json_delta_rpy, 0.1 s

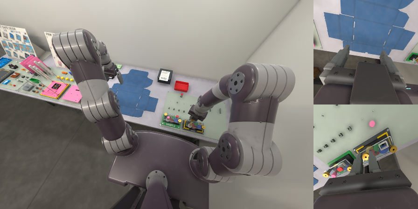R 323 -156 89, 0 -2 -100, -35 -94 2, 20. L 417 417 212, 0 0 -100, 0 -100 0, 94. Base. Camera 6 17 750, 48 12 -87, 24 -97 0

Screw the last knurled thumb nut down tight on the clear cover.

{"right": {"position": {"x": -0.7, "y": 5.6, "z": -0.5}, "rotation": {"roll": 0.2, "pitch": 0.0, "yaw": 4.0}, "grip": 0.00}}
